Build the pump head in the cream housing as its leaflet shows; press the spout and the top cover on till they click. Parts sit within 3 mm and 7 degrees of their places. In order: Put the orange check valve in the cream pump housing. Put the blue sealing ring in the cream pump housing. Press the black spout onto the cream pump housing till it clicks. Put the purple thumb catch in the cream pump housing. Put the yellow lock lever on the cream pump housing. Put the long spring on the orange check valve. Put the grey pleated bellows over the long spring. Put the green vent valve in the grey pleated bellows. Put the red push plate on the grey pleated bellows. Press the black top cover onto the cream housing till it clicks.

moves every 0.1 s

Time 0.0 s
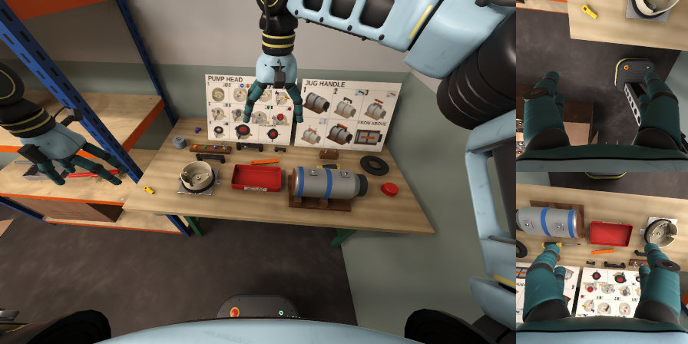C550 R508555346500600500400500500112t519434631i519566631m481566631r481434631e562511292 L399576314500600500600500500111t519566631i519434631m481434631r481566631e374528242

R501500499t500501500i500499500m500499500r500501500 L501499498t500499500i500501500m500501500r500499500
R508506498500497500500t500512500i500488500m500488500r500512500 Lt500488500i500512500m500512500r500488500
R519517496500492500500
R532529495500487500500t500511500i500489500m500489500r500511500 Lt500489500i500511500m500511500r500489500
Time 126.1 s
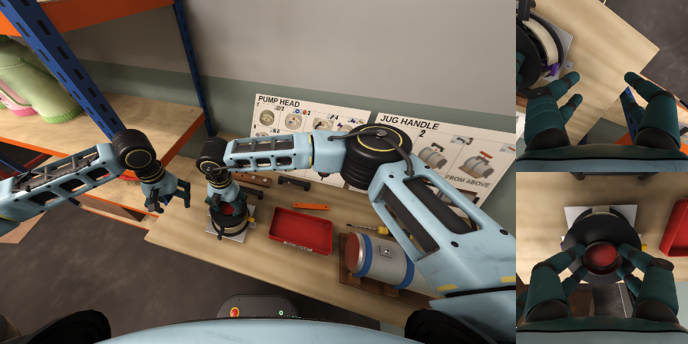C550 R475619316500600500595499470044t519470630i519530631m481530631r481470631e549550301 L434612316500600501403500477059t519538631i519462631m481462631r481538631e379558263

R501510499
R501508499
R501508499
R501508499
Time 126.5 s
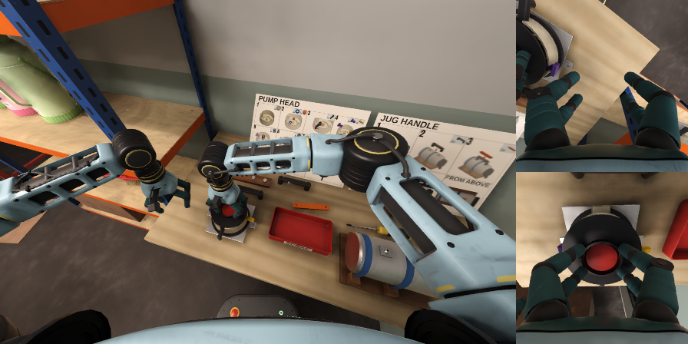C550 R475622316500600500595500470044t519470630i519530631m481530631r481470631e548551301 L434612316500600501403500477059t519538631i519462631m481462631r481538631e379558263

R501508499
R501508499
R501508499
R501507499
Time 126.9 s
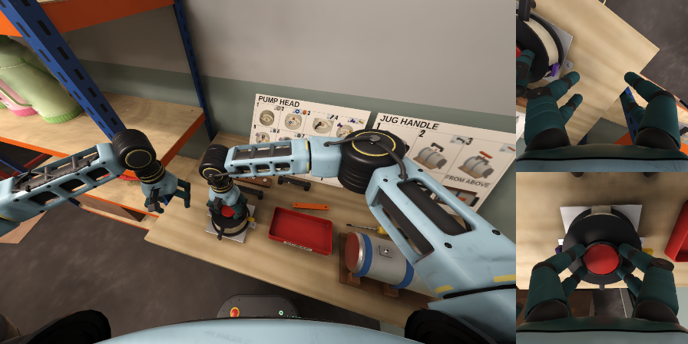C550 R475624316500600500595500470044t519470630i519530631m481530631r481470631e548552301 L434612316500600501403500477059t519538631i519462631m481462631r481538631e378558263

R501508499
R501507499
R501504499
R501502499
R501500499
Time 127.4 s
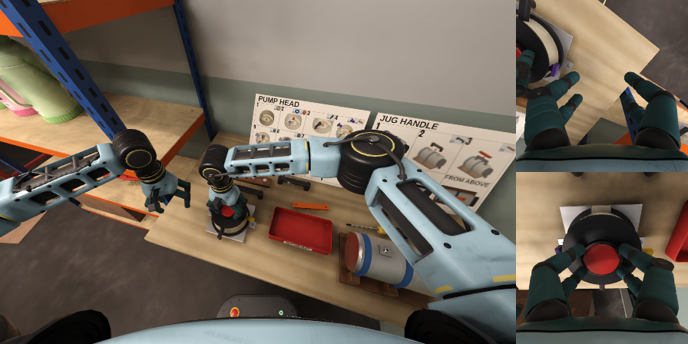C550 R475624316500600500595500470044t519470630i519530631m481530631r481470631e548552301 L434613316500600501403500477059t519538631i519462631m481462631r481538631e378558263

R501498499
hold
hold
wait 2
R501498499
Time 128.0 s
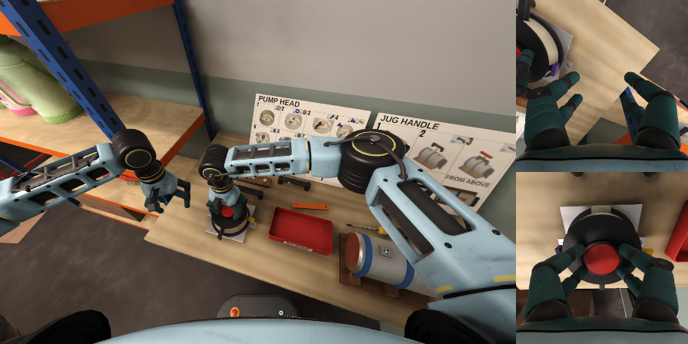C550 R475624316500600500595500470044t519470630i519530631m481530631r481470631e548552301 L434612316500600501403500477059t519538631i519462631m481462631r481538631e379558263

R501497499
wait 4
Rt500504500i500494499m500494499r500506499
Rt500499500i500501500m500499500r500501500
Rt500498500i500502500m500502500r500498500
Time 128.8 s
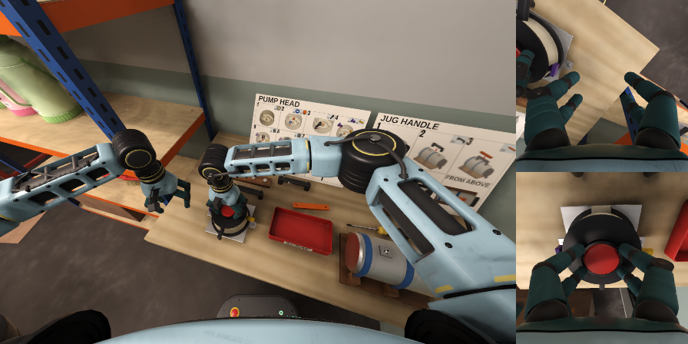C550 R475623316500600500595500470046t519469631i519531631m481531631r481469631e548552301 L434612316500600501403500477059t519538631i519462631m481462631r481538631e379558263

Rt500497500i500503500m500503500r500497500
hold
hold
R502492499m500502500
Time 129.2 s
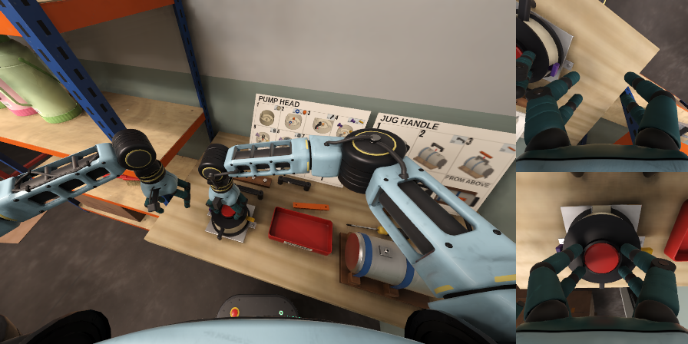C550 R475623316500600500595500470051t519466631i519533631m481533631r481467631e548552301 L434612316500600501403500477059t519538631i519462631m481462631r481538631e379558263

R502479499i500501500r500499500
R505464498t500491500i500510500m500510500r500490500
R512452497m500509500
R523449496i500508500r500492500
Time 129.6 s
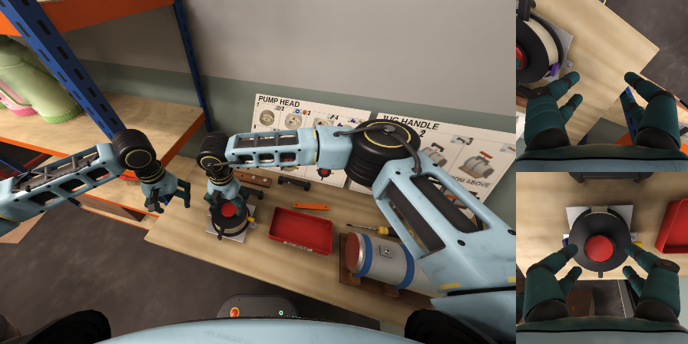C550 R477612315500600500595500470066t519459631i519541631m481541631r481459631e551548301 L434612316500600501403500477059t519538631i519462631m481462631r481538631e379558263

R536454494
R548466493
R557478492
R562489491
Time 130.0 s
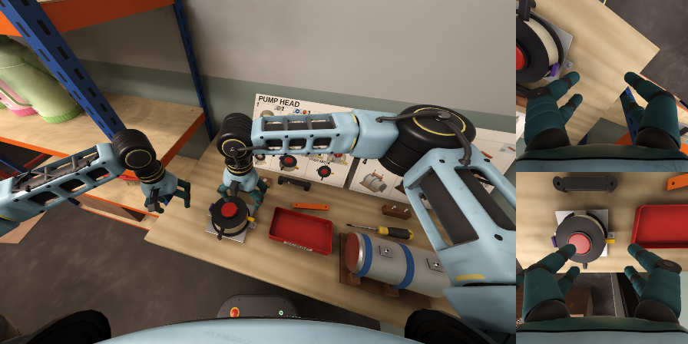C550 R491602314499600501595501470069t519458631i519543631m481543631r481457631e564541301 L434612316500600501403500477059t519538631i519462631m481462631r481538631e378558263

R563496491e558494488
R559500491
R552502491
R539503493
